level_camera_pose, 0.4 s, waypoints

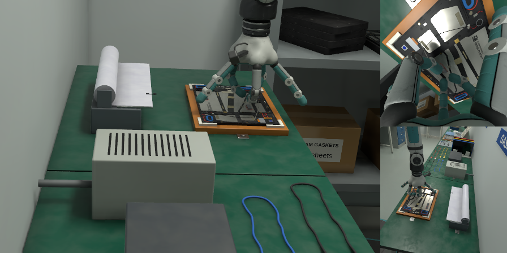R 157 452 1316, 0 100 0, -11 0 99, 21, tips 0 -17 130, 111 -36 130, 11 15 130, -11 16 130, -111 -36 130. Base. Camera 488, 2 37 93, 100 -6 0
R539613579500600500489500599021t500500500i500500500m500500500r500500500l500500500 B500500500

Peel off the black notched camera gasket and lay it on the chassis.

R527603574500600500447500585026t500496503i501500499m502502502r499502502l498500499
